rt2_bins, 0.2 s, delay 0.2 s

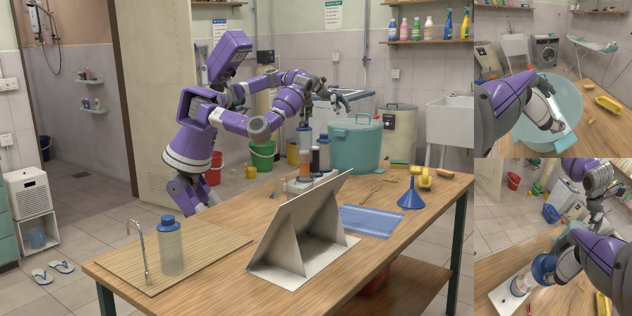R 492 -9 322, 0 0 -100, 4 100 0, 37, tips 15 20 125, 24 71 125, 6 72 125, -10 43 55. L 655 263 329, 45 -35 -82, -61 -80 0, 63, tips 15 -8 124, 24 -86 125, 6 -86 125, -10 -40 66. Base. Camera 756 -1975 742, -28 92 -28, 96 28 -5

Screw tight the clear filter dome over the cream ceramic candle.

0 128 128 107 128 128 128 198 128 128 128 128 128 128 128 128 128 128 128 128 128 128 128 128 128 128 86 128 128 128 128 128 128 128 128 128 128 128 128 128 128 128
